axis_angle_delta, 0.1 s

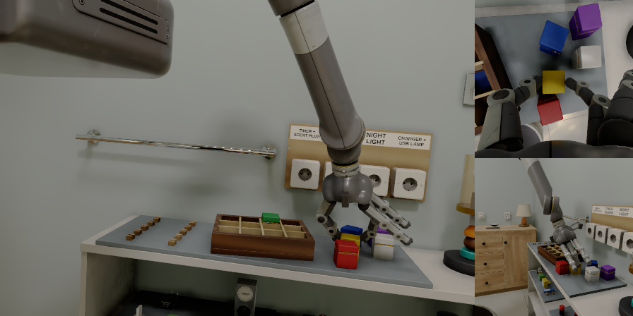R 747 -216 74, 42 -8 -90, 8 -99 13, 43, tips 0 -34 176, 30 124 157, 0 32 178, -30 125 157. Camera -190 -338 323, 90 43 -9, 43 -90 7

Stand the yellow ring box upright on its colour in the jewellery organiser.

position: 0.0 0.0 0.1; gripper: 2.6; thumb: 0.0 1.2 -0.3; index: 0.0 -0.7 0.6; middle: 0.0 -1.9 -0.6; ring: 0.0 -0.7 0.6
